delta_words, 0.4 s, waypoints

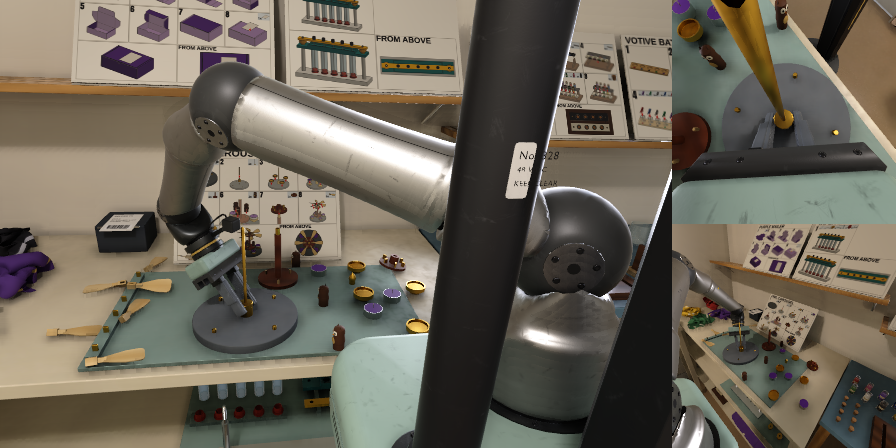R -158 450 704, 55 81 -20, -33 -1 -94, 26. Camera 1295, 1 36 93, 100 -4 0

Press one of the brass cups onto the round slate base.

R away 1 tipaway 0 open 14
